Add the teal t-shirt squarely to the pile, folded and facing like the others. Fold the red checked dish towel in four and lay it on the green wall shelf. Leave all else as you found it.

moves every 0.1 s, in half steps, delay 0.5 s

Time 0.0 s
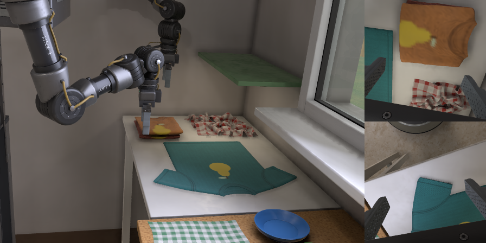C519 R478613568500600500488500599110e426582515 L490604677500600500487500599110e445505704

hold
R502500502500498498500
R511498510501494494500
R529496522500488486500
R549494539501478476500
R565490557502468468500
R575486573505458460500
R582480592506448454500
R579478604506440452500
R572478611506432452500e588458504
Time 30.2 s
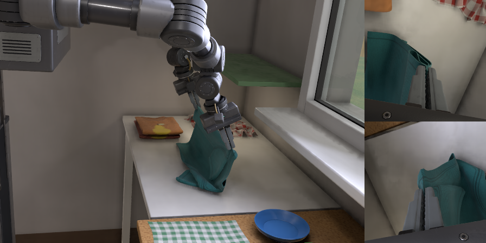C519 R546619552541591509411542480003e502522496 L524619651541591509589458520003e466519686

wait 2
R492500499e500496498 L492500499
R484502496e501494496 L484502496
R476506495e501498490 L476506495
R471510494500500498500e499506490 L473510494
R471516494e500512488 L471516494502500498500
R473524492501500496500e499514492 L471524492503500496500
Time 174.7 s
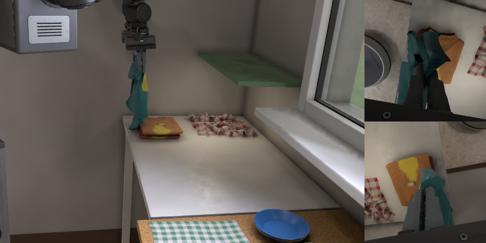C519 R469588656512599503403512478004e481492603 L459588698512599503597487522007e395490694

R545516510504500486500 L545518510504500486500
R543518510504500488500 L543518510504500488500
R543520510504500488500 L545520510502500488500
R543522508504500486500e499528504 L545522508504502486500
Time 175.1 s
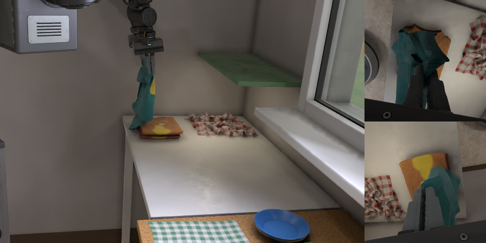C519 R477590658519598504404519478004e481494603 L467590700519598505596481522007e398493692

R543524508504502486500e499534504 L545524508504502486500
R543524508502500486500e502536502 L543522510504500486500
R543522510502500486500e502540502 L541522510504500486500
R541524510504500486500e502542500 L539524509504500486500
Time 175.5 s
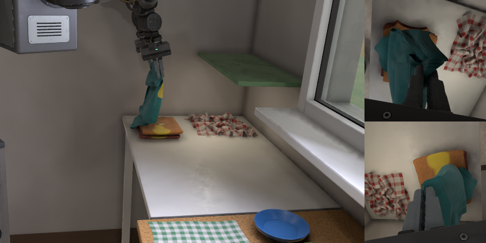C519 R487594660527596507407528478004e481498604 L477595702527596506593472522007e403500690

R541524510504500488500e502542500 L541524508504500486500
R543522508504500488500 L545522508504500488500
R543524508504500488500 L543524508504500488500
R543524508504500488500e496538501 L543524508502500488500
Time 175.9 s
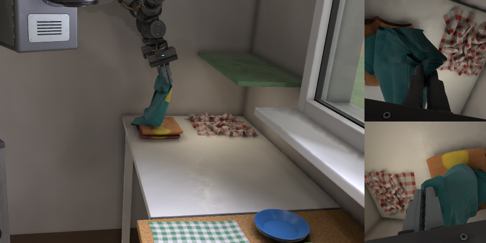C519 R496599662536593508409537479004e481505604 L486599704536593508591463520007e406507687

R541524510504500488500e494540501 L541524510502500488500
R541524508504500488500e496542499 L541524510504500488500
R541524510504500488500e492542499 L541526510503500490500
R539522507503500490500e492540501 L539524509503500490500
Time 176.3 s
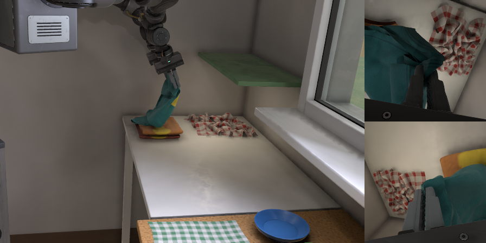C519 R503603664542590510412543480004e482511604 L494604706542590510588457520007e409513684

R526514503e492526501 L528514504e528554443
R512506500501500496500 L512504502
R502498500
hold
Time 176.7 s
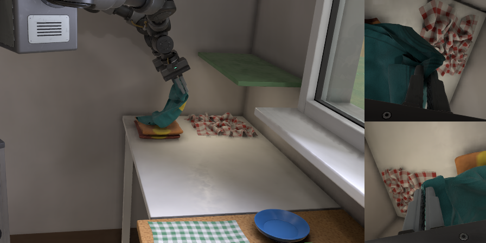C519 R513609666549586511416551481004e480520604 L503609708549586511584450519007e416525674

L500500500500500498500
hold
hold
hold
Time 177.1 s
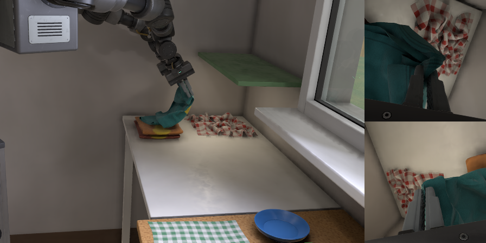C519 R516611666551585512417553481004e479524604 L507611708551585512583448518007e419532667

hold
hold
hold
R510500501503500490500 L510500503501500490500
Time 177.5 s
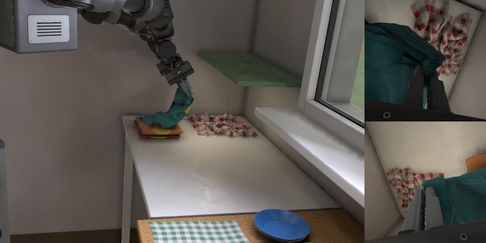C519 R516611666552585512417553481004e479524604 L506611708552585512583447518007e419532667

R520500505505500480500 L522500505505500480500
R524502505505500476500e490522501 L525502507505500478500
R521500507505500478500e492522499 L522500505505500480500
R506502501 L506500503504500486500
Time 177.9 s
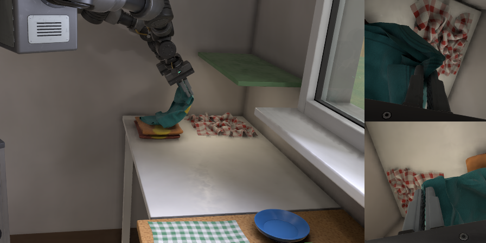C519 R516611666552585512417553481004e479524604 L506611708552585512583447518007e419531667

R488502496 L488502496
R471506492500500500500 L473504492500500500500
R461508493500500502500 L463508493
R461514491499500504500 L461512493497500504500
